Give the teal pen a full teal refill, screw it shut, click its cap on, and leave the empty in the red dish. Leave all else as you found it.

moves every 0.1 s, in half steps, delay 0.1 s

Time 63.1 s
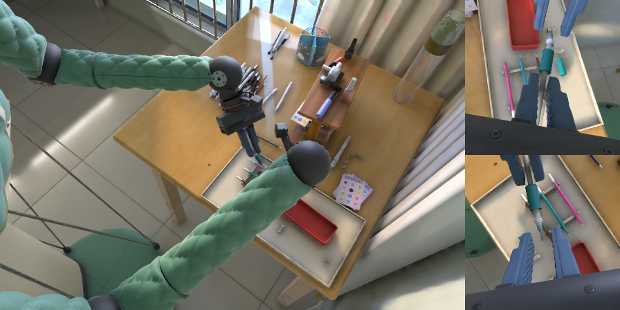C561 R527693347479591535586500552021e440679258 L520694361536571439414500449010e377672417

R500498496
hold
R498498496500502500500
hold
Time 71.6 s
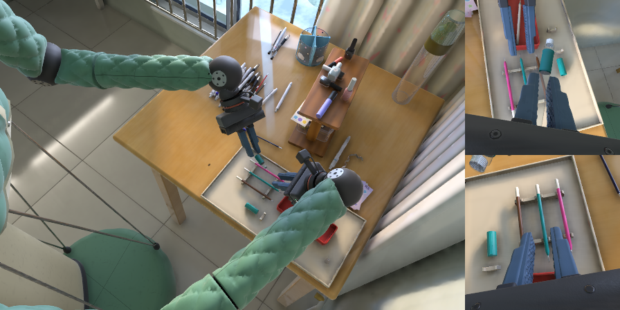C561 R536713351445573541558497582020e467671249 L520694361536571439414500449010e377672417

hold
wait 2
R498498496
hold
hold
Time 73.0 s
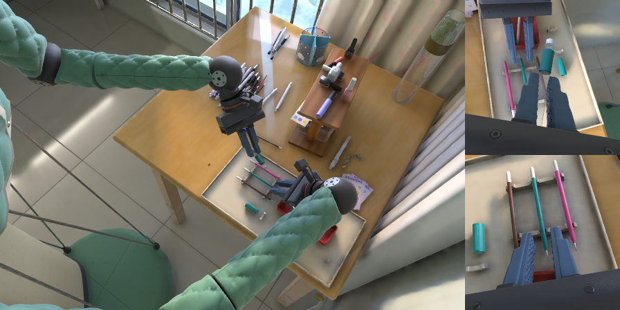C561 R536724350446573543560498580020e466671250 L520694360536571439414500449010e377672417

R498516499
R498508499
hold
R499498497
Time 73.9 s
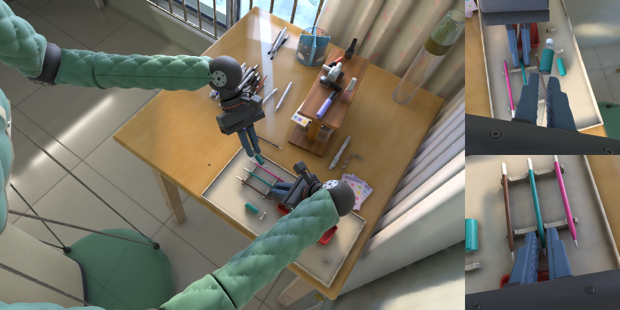C561 R536726350446573543560497580005e466671250 L520694360536571439414500449010e377672417

R498498499502500501497
R498498499
R499496497500500500500
hold
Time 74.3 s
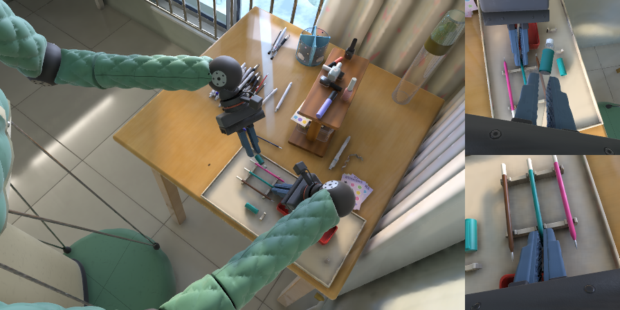C561 R536726350446572543560497580004e466671250 L520694360536571439414500449010e377672417

hold
R498498499
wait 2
R499480497
R498462496
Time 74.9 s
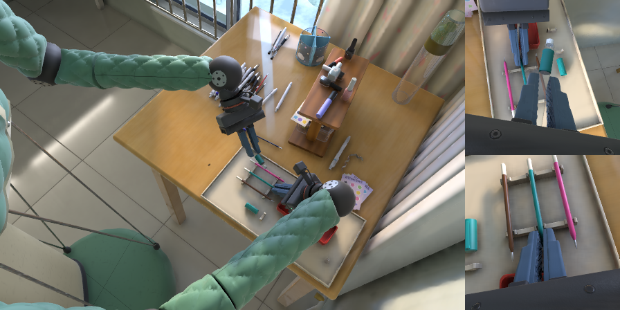C561 R536725350446572543560497580004e466671250 L520694361536571439414500449010e377672417

R500450488500504500500
R503442476500508500500
R508436456500514500500
R514436436500522500500
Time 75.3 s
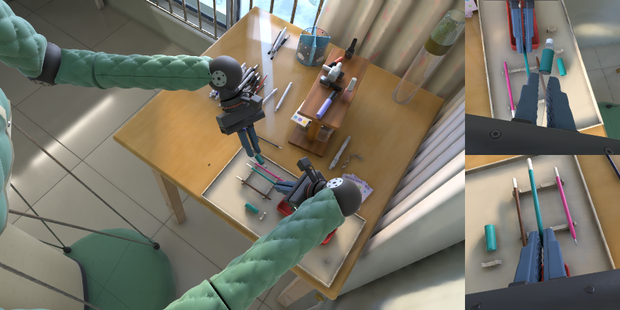C561 R538713345449573546565497576004e463672245 L520694360536571439414500449010e377672417

R519434423500526500500
R521434417498528499500
R520436418498528499500
R516442425498526499500
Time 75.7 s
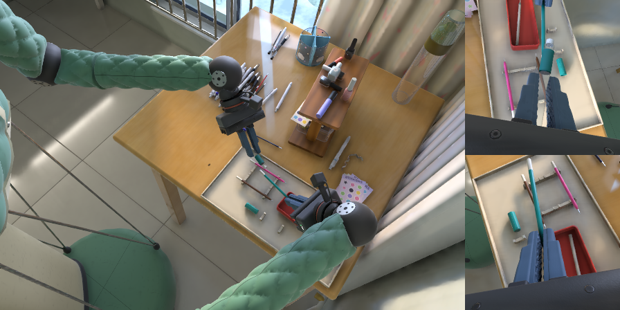C561 R543697326462574556581497559004e456674232 L520694360536571439414500449010e377672417

R508454453500520500500
R499466476500514500500
R488482504500508500500
R484492518
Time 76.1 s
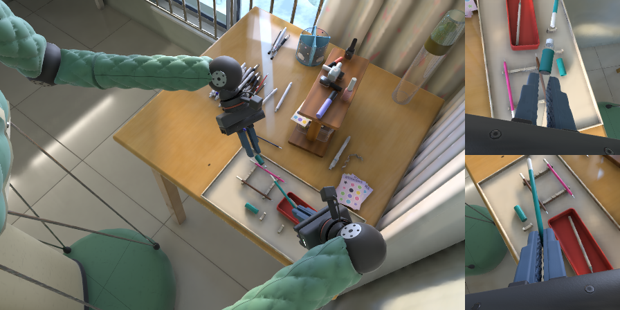C561 R542691322468574559586497551004e452675229 L520694360536571439414500449010e377672417

R489498514
R497498505
hold
hold
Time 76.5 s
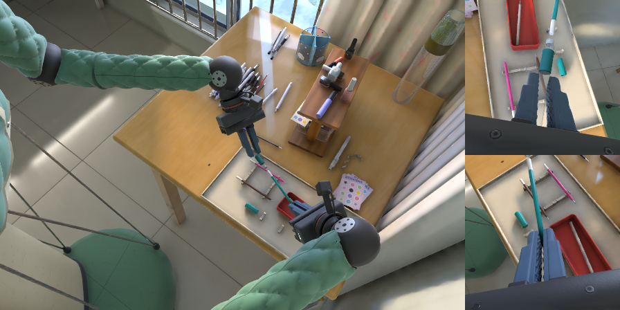C561 R541692324468574559586497551004e452675230 L520694360536571439414500449010e377672417

R497498498
R496498500
R494498506
R494498510
R491496511
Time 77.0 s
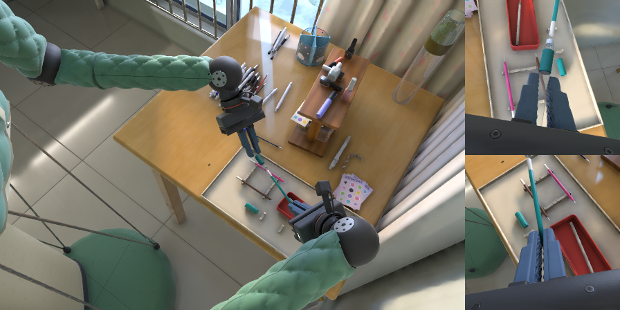C561 R541692325468574559586497551004e451675230 L520694360536571439414500449010e377672417

R491496511
hold
hold
hold
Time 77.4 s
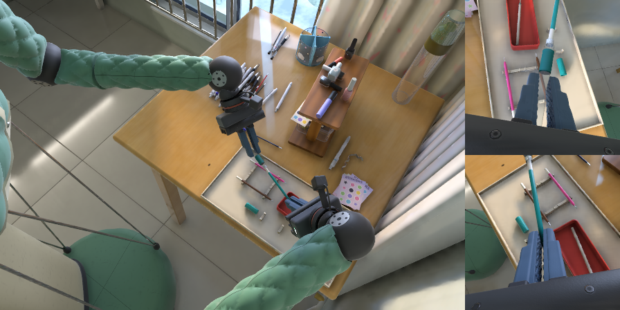C561 R539692327468574559586497551004e451676231 L520694360536571439414500449010e377672417

R492498509
R485498521
R479498530
R478498536
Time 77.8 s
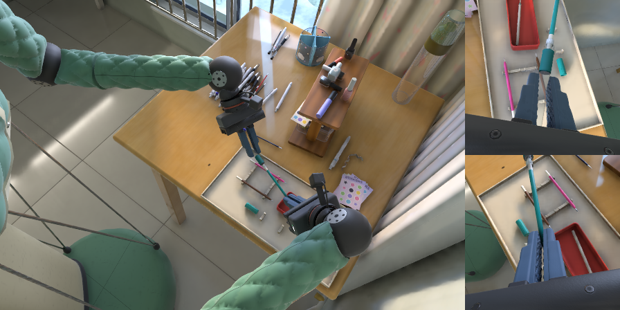C561 R537692331468574559586497551004e450676233 L520694360536571439414500449010e377672417

R474498543
R468498548
R467500550
R468500548
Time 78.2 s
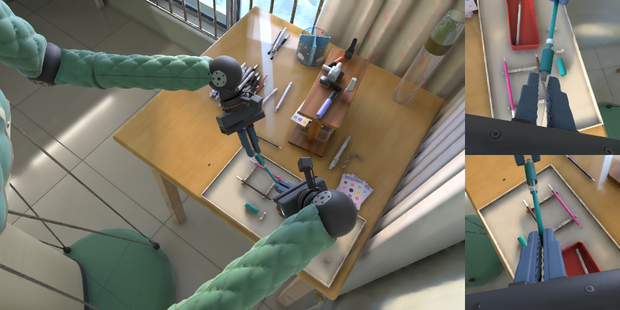C561 R531692342468574559586497551004e447678239 L520694360536571439414500449010e377672417

R474498538
R482498526500500500517
R491498511
hold
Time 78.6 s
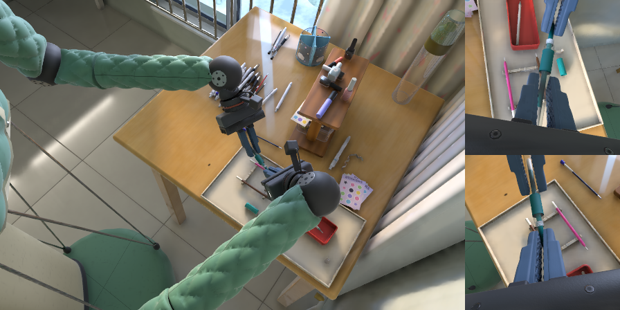C561 R527692348468575558586497551010e445678243 L520694361536571439414500449010e377672417

hold
hold
hold
R507492485
